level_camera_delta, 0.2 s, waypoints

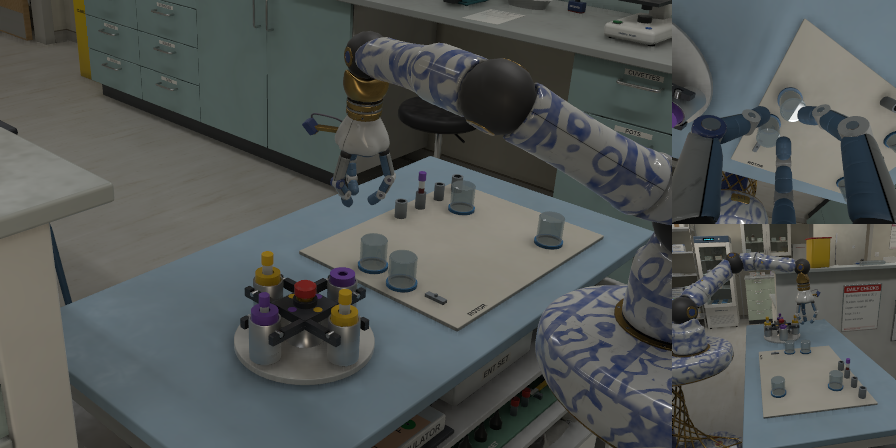R 57 604 1362, -2 100 8, 69 -4 72, 34, tips 0 -25 146, 21 13 147, -22 12 146. Base. Camera 764, 1 44 90, 100 -3 0

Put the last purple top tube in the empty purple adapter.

R550510590503500498499t500500500i500500499m500500500 B500500499
